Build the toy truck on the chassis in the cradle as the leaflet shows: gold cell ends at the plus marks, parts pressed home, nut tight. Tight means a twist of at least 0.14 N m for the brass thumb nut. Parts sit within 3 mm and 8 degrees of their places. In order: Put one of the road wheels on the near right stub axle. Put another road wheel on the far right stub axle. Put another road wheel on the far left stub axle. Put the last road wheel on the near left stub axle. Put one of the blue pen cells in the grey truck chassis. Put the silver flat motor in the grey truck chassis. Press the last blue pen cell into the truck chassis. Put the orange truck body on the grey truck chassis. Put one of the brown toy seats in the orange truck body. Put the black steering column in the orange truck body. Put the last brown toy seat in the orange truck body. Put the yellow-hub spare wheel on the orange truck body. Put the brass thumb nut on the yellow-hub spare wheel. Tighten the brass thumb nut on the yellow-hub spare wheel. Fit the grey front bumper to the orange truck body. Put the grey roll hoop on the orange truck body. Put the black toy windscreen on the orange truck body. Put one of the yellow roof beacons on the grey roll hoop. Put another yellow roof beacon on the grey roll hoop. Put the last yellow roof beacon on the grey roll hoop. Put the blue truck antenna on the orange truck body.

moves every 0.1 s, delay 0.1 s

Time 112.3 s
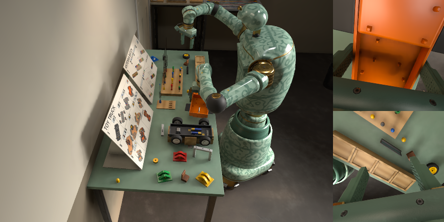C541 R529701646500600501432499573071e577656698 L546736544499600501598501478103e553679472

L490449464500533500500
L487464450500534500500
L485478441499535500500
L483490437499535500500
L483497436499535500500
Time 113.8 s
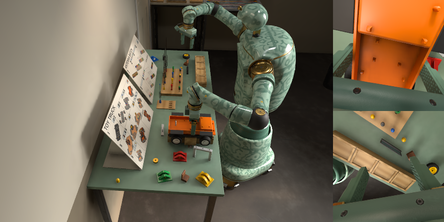C541 R529701645500600501432499573071e577656698 L530729484499600501494501400103e591679444

hold
hold
L501502500501500499500
L501505500
L501506500501500500500
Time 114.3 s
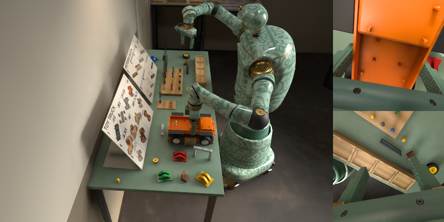C541 R529701646500600501432499573071e577656698 L530729484499600501494501400103e591679444

L500505500
L500505500
L501507500
L501509500
L501511500
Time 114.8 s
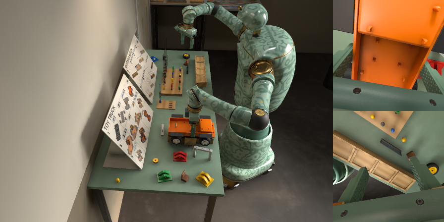C541 R529701646500600501432499573071e577656698 L530733484499600502494502400103e591680444

L501512500
R499500499 L501514500
L501514500
L501513500
L501508500
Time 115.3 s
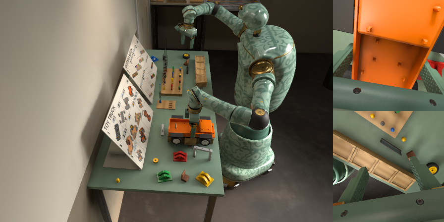C541 R530701646500600501432499573071e577656698 L530734484498600501495501400103e591680444

L501501500
L501498500
L501496500
hold
L500496500
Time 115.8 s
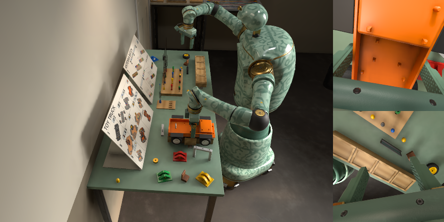C541 R529701645500600501432499573071e577656698 L530733484499600502494502400103e592680444

L500497500
hold
L501498500500500500510
hold
hold
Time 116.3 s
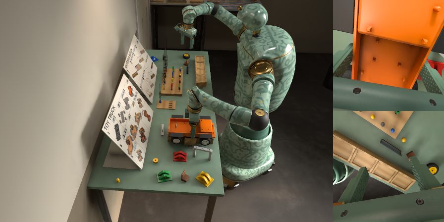C541 R529701645500600501432499573071e577656698 L530733484499600502494502400110e592680444

hold
L500500500
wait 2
L501490500
L500480500
L500471500
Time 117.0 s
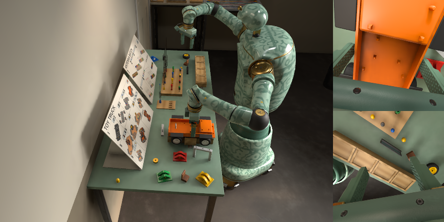C541 R529701645500600501432499573071e577656698 L530730484499600502494502400110e592680444

L500469497500498500500
L495476478500490500500
L490487457500480499500
L488500444500473499500
L488508441499470500500
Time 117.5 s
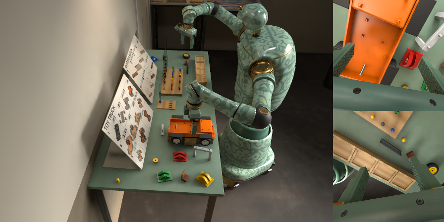C541 R529701645500600501432499573071e577656698 L526719469499600503519503402110e594677443

L488513440498468500500
L487514440498467500500
L487515441499467500500
L487516442499468500500
L488517445498471500500
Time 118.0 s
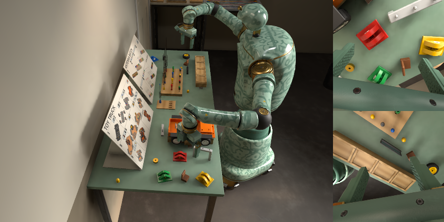C541 R529701645500600501432499573071e577656698 L520725441499600502566502425110e593678443

L489518451498476501500
L492520465498483501500
L496521479498490501500
L498514491498495500500
L500505497
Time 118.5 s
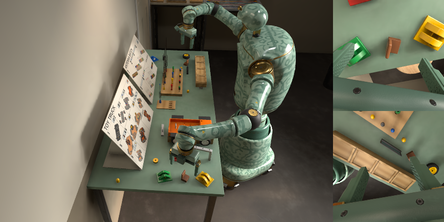C541 R529701645500600501432499573071e577656698 L516735422499600501587502451110e585682447

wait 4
L500500500
hold
hold
hold
L500499500500500500460
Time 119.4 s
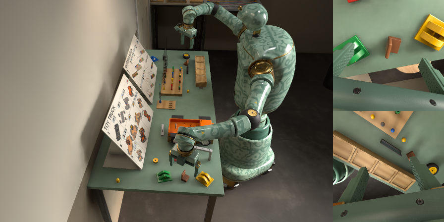C541 R529701645500600501432499573071e577656698 L516736422499600500587501451110e584682447

L500499500500500500460
L500500500500500501460
L500500500500500501460
L501499500500500500460
L501499500500500500489
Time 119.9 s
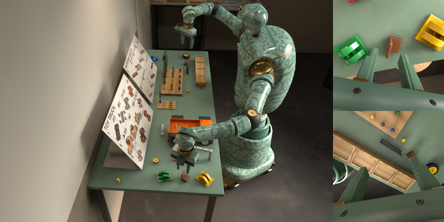C541 R529701645500600501432499573071e577656698 L516736422498600500587502451026e584682447

hold
hold
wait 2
L500506500
L500517500
L500525501501500500500
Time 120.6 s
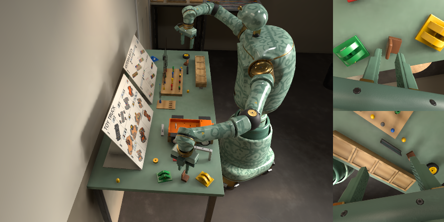C541 R529701646500600501432499573071e577656698 L516739422498600500587501451025e584683447

L500527501
L500520500e498503501
hold
hold
L500499501
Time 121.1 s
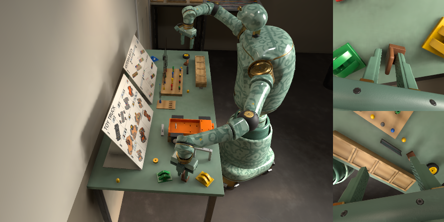C541 R529701645500600501432499573071e577657698 L515748422499600501587502451025e583685448

hold
hold
L501499500500500500475
L501499500
hold
hold
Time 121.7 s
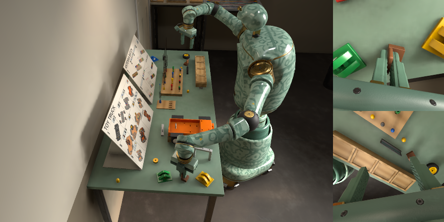C541 R529701645500600501432499573071e577657698 L515748422498600501587502451006e583685448

hold
hold
L501482500500499500500
L501464502500496500500
L502449508500493500500
L503445516500491500500
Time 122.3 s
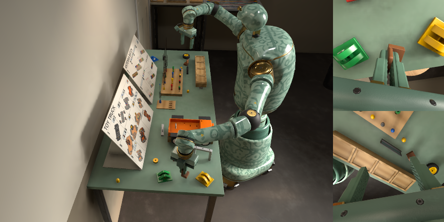C541 R529701645500600501432499573071e577657698 L515738423498600501589502455006e584683447

L505450530500489500500
L508460544500488499500
L509474555501488499500
L510487561501488499500
L510496564501488499500
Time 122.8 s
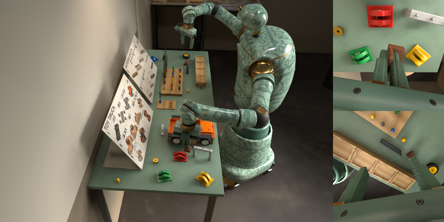C541 R529701646500600501432499573071e577657698 L519717443497600500596502473006e591677444

L510500565502488499500
L510503563502489499500
L509506557501491499500
L507512542501494499500
L505516526501496499500
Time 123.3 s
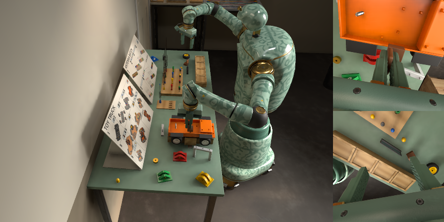C541 R529701646500600501432499573071e577657698 L523719475498600500600502493006e589677445

L503512513
hold
hold
hold
L500504500
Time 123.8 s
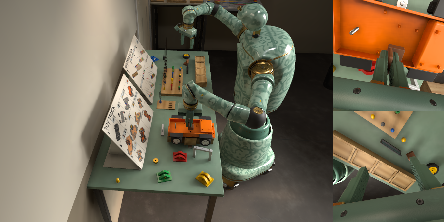C541 R529701645500600501432499573071e577657698 L524722479499600501600501494006e588678445

L500509500
L501511500499500501500
L501511500
L501509500
L500507500
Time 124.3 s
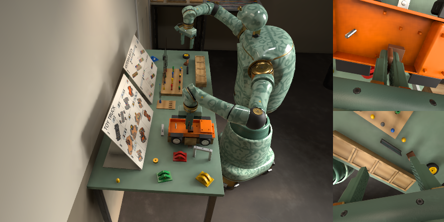C541 R529701645500600501432499573071e577657698 L524727479498600500600502494006e589679445

L500506500
L500505500
L501505500e500497500
L501506500
L500508500
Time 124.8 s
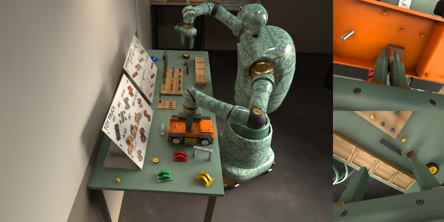C541 R530701646500600501432499573071e577656698 L524730479498600500600502494006e589679445

L500510500
hold
hold
L500506500
L501502500
L500499500
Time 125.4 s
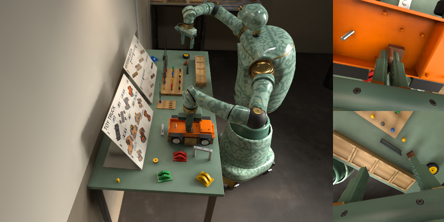C541 R529701646500600501432499573071e577657698 L524730479498600500600502494006e589679445

L500497500
hold
L500497501
hold
hold
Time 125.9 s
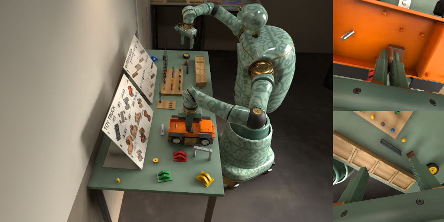C541 R529701645500600501432499573071e577657698 L524730479499600500600501494006e589679445

L500497500501500500516
hold
L501499500
hold
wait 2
R491507510500503500473 L500479500
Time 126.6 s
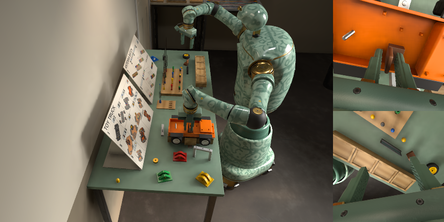C541 R529701645500600501432499573071e577657698 L524729479499600500600501495022e589679445

R481514521500507500500 L500459500
R473521531500512500500 L500456500
R469525535500515500500 L501464500
R466526537500518500500 L500473500
R465527538500519501500 L500480500
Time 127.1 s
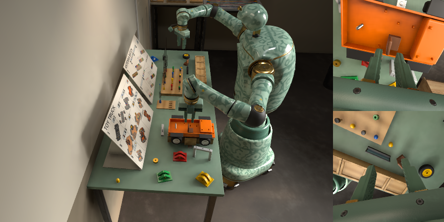C541 R517710659501600501447500585044e575662698 L524712479498600500600502494022e587675445

R465527539500519501500 L500489500
R465527540501519501500 L501496500
R465527539501520501500
R466528537501519501500
R469529535501516501500
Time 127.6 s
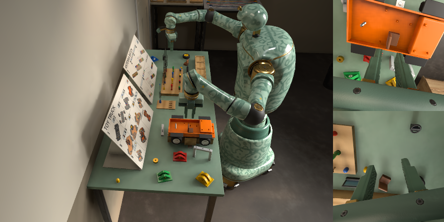C541 R499725679501600501479500598044e568670692 L524708479499600500600501494022e586674446

R473528531501513502500
R481526521501510502500
R489523512500506501500
R495514505
hold
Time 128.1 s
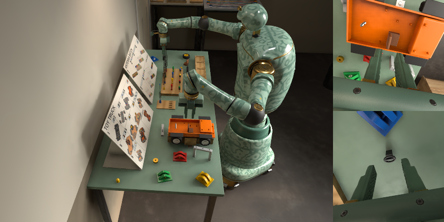C541 R489737691501600501497499600044e560677683 L524708479499600500600501494022e586674446

R500500500501500501500
hold
hold
hold
hold
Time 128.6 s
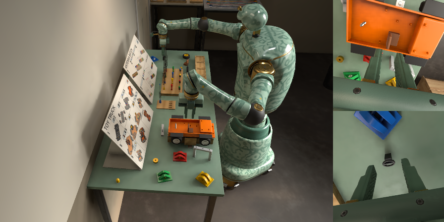C541 R489739691500600502497498600044e560677683 L524708479499600500600501494022e586674446

R501498501
hold
hold
R500499500
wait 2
R503508499500501500500
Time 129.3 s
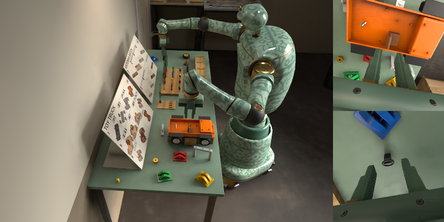C541 R489738691500600502498498600044e560677683 L524708479499600500600501494022e586674446

R506517499499502500500
R505521500
R502518500
R501511500
hold
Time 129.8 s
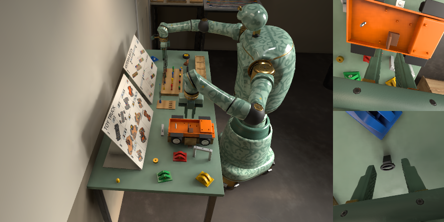C541 R490746691500600501499499600044e561681684 L524708479499600500600501494022e586674446

hold
R500499500
hold
hold
R501499499500500500460
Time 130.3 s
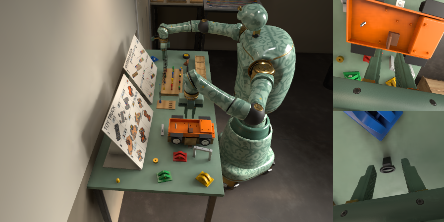C541 R490747691500600501499499600044e561682684 L524708479499600500600501494022e586674446

R501499499500500500460
R500499500500500500460
R500500501500500500490
R501500500500500500490
R501500500500500500490
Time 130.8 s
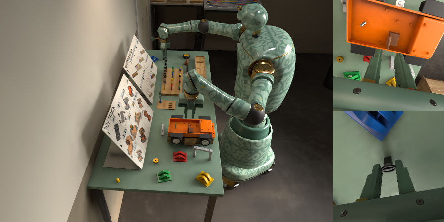C541 R490747691500600501499499600024e561682684 L524708479499600500600501494022e586674446

hold
hold
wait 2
R500483500500496500500
R500464500500492500500
R500448500500487500500
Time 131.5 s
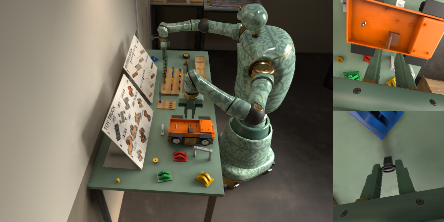C541 R490742691500600501495499600024e561681684 L524708479499600500600501494022e586674446

R502441499501482500500
R503437498501479499500
R505437495500477499500
R512441486500475499500
R520447478500475500500
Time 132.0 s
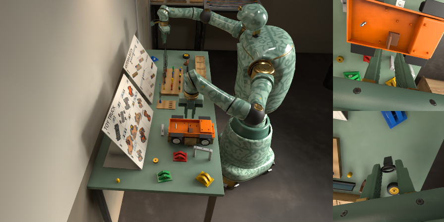C541 R492709688500600501457499590024e564660685 L524708479499600500600501494022e586674446

R530459469500474500500
R537473461500474499500
R541486455500474498500
R543495453500475498500
R544499453499475499500
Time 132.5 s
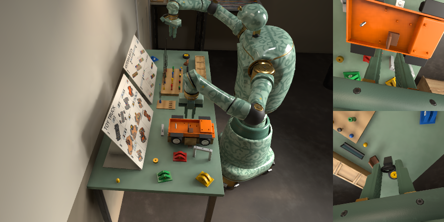C541 R510696668500600502421499561024e575652695 L524708479499600500600501494022e586674446

R544500453499476499500
R541500455499479499500
R538501458499482499500
R531501466499486499500
R524500474499490499500
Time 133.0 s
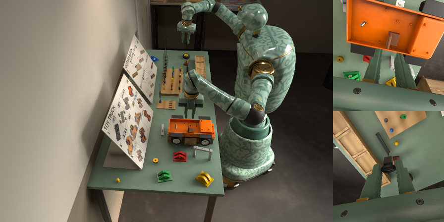C541 R529696647499600501405499531024e578652697 L524708479499600500600501494022e586674446

R514500485
hold
hold
hold
R501500500500499500500
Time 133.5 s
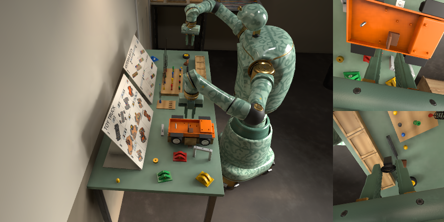C541 R533697642500600500403500525024e578652697 L524708479499600500600501494022e586674446

B502504505
B506512514
B510521524
B513530534
B516537542
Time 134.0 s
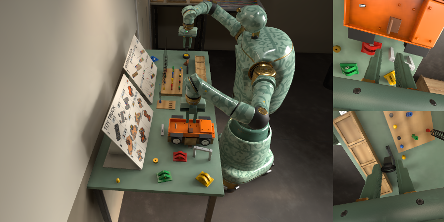C541 R527697631500600500402500519024e571652690 L526708467499600500600501499022e588674439

B518543549
R500499499 B520547554
B521551557
B522552558
B522551558
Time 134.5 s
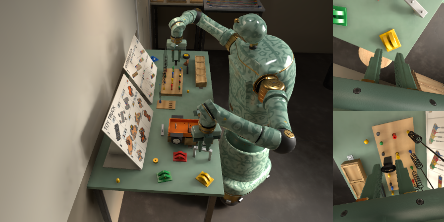C541 R507697578500600501400500498024e535652642 L540708418499600500598501520022e608674402

B520549555
B518544550
B517538544
B514531536
B510523526
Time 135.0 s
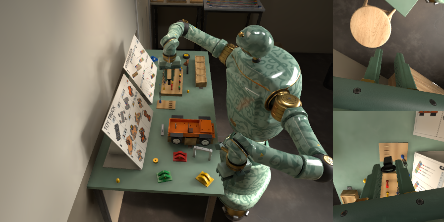C541 R499696535500600501402500482024e518652607 L557708382498600500593501536022e626674380

B506514516
hold
hold
hold
hold
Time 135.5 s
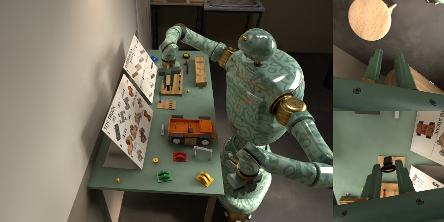C541 R498697525500600500402500478024e513652594 L563708375499600500592501540022e633674373

hold
hold
hold
R512505490500491500500
R525511478500481500500
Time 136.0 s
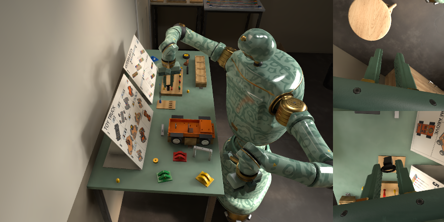C541 R498697525500600500403500478024e513652594 L563708375499600500592501539022e633674373

R533515469500471500500
R536516467500466499500
R536516467499464499500
R535515467499463499500
R534515467499463499500
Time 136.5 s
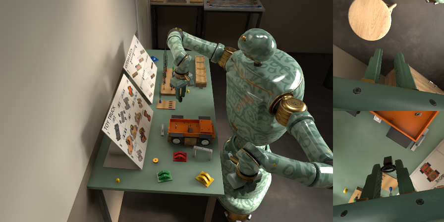C541 R517706507500600501435501424024e508653577 L563708375499600500592501539022e633674373

R534517467500463499500
R535519468499464500500
R533521469499467500500
R525523477499475499500
R516522486499485499500
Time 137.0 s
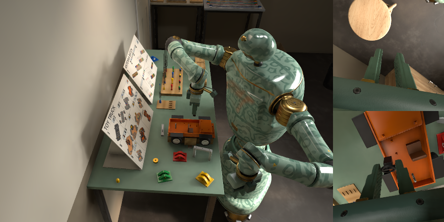C541 R532715492500600501485501401024e506655560 L563708375499600500592501539022e633674373

R507514494499493500500
hold
hold
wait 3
R500500499
hold
